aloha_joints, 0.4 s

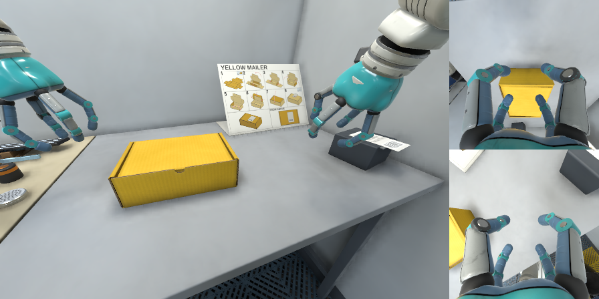R joints 98 64 -104 123 -116 56 64, 475 -216 968, 45 6 -89, -80 -41 -43, 63, tips 0 -38 123, 38 0 123, 0 38 123, -39 0 123. L joints 52 70 -45 109 -91 84 108, 445 299 966, 6 -21 -97, 49 86 -16, 68, tips 0 44 123, 38 0 123, 0 -38 123, -38 0 123. Torso joints 465. Base. Head 0 29. Camera 168 0 1085, 88 0 -48, 0 -100 0
[0.909, 1.214, -0.787, 1.906, -1.580, 1.466, 1.892, 0.54, 0.000, 0.044, 0.123, 0.038, 0.000, 0.123, 0.000, -0.038, 0.123, -0.038, 0.000, 0.123, 1.709, 1.124, -1.813, 2.140, -2.029, 0.976, 1.121, 0.50, 0.000, -0.038, 0.123, 0.038, 0.000, 0.123, 0.000, 0.038, 0.123, -0.039, 0.000, 0.123, 0.465, 0.000, 0.000, 0.000, 0.001, 0.500]

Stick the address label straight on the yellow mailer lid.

[0.980, 1.153, -0.834, 1.861, -1.616, 1.540, 1.925, 0.42, 0.000, 0.036, 0.123, 0.030, 0.000, 0.123, 0.000, -0.030, 0.123, -0.031, 0.000, 0.123, 1.660, 1.471, -1.957, 2.144, -2.158, 0.631, 0.552, 0.50, 0.000, -0.039, 0.123, 0.039, 0.000, 0.123, 0.000, 0.039, 0.123, -0.039, 0.000, 0.123, 0.464, 0.000, 0.000, 0.000, -0.001, 0.500]
